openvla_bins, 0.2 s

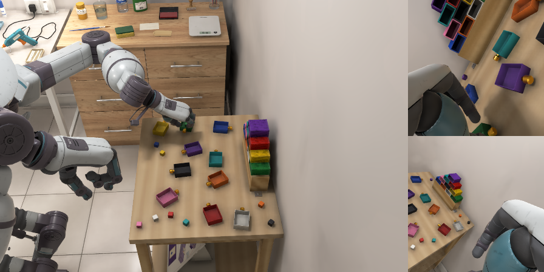R -218 106 799, 1 72 69, 89 -32 32, 11, tips 21 35 153, 23 80 154, 9 54 92. L -78 -45 1471, 18 35 92, -98 -5 20, 8, tips 22 -38 153, 24 -78 155, 8 -55 93. Base. Camera 1834, -1 -72 -69

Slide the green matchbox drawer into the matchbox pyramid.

128 128 128 128 128 128 25 128 128 128 128 128 128 128 128 128 128 131 131 128 128 128 18 128 128 128 128 128 128 128 128 128 128 128 128
